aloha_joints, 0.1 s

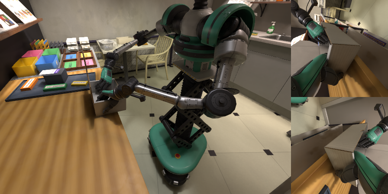R joints 56 49 -69 95 68 -38 -76, 573 -136 845, 70 -7 -71, -13 96 -23, 4, tips 15 38 123, 20 58 124, 5 57 124, -12 53 120, -28 58 109. L joints 37 38 -46 99 48 -45 -59, 567 98 851, 65 11 -75, -9 99 6, 3, tips 16 -41 122, 21 -60 124, 4 -59 124, -13 -59 122, -27 -60 109. Torso joints 279. Base. Camera 543 657 1291, -27 -78 -57, -94 33 0
[0.644, 0.657, -0.804, 1.729, 0.845, -0.790, -1.031, 0.04, 0.016, -0.041, 0.122, 0.021, -0.060, 0.124, 0.004, -0.059, 0.124, -0.013, -0.059, 0.122, -0.027, -0.060, 0.109, 0.969, 0.848, -1.198, 1.663, 1.194, -0.657, -1.331, 0.04, 0.015, 0.038, 0.123, 0.020, 0.058, 0.124, 0.005, 0.057, 0.124, -0.012, 0.053, 0.120, -0.028, 0.058, 0.109, 0.279, 0.000, 0.000, 0.000]

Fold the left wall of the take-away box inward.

[0.663, 0.641, -0.828, 1.722, 0.793, -0.835, -1.023, 0.00, 0.019, -0.069, 0.108, 0.020, -0.046, 0.118, 0.004, -0.049, 0.120, -0.012, -0.055, 0.120, -0.027, -0.061, 0.109, 0.967, 0.848, -1.201, 1.657, 1.196, -0.658, -1.335, 0.00, 0.014, 0.069, 0.108, 0.020, 0.040, 0.116, 0.005, 0.053, 0.122, -0.011, 0.049, 0.119, -0.028, 0.058, 0.109, 0.278, 0.000, 0.000, 0.000]
